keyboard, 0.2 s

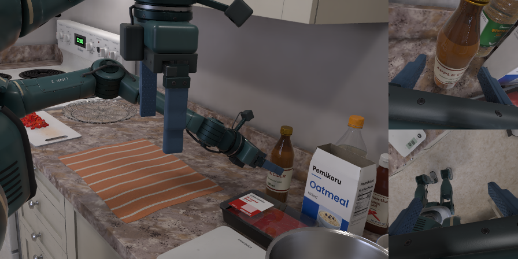R -31 168 461, 0 100 0, 32 0 -95, 110. L 240 470 1022, 83 49 28, 32 -1 -95, 87. Base. Camera 1499, 2 35 94, 100 -7 0

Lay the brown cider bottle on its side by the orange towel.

L> d24 f14 w8 x5
